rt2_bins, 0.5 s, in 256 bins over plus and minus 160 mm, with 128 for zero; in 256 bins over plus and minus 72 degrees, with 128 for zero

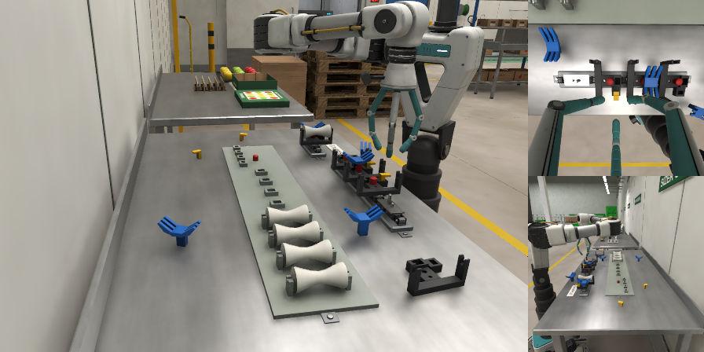R 370 71 128, -1 0 -100, -90 -44 1, 50, tips 0 -31 200, 27 16 199, -27 16 199. Base. Camera 1278 548 438, -66 -66 -37, -71 70 2

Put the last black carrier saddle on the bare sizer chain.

0 128 128 128 128 128 128 182 128 128 128 128 128 128 128 128 128 128 128 128
